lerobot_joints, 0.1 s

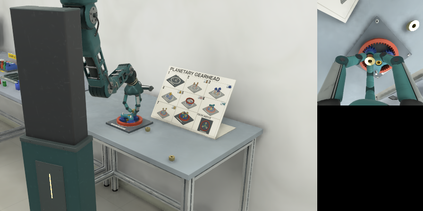R joints -4 18 81 -10 -60 -164, 552 15 70, 1 0 -100, -99 17 -1, 20, tips 0 -19 152, 16 9 151, -16 9 152. Torso joints 822. Base. Camera -1075 -760 745, 88 34 -34, 37 -93 1
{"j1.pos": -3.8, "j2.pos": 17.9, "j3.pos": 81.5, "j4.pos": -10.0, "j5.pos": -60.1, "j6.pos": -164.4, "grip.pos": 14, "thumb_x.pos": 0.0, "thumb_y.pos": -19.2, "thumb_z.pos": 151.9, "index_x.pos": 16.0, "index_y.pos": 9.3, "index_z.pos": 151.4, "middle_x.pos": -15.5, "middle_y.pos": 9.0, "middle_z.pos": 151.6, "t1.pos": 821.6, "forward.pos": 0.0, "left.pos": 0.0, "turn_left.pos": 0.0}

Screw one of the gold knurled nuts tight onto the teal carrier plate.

{"j1.pos": -5.8, "j2.pos": 18.9, "j3.pos": 79.8, "j4.pos": -19.5, "j5.pos": -63.2, "j6.pos": -149.0, "grip.pos": 4, "thumb_x.pos": 0.0, "thumb_y.pos": -11.0, "thumb_z.pos": 148.6, "index_x.pos": 3.3, "index_y.pos": 2.0, "index_z.pos": 144.6, "middle_x.pos": -3.0, "middle_y.pos": 1.8, "middle_z.pos": 144.6, "t1.pos": 821.5, "forward.pos": 0.0, "left.pos": 0.0, "turn_left.pos": 0.0}
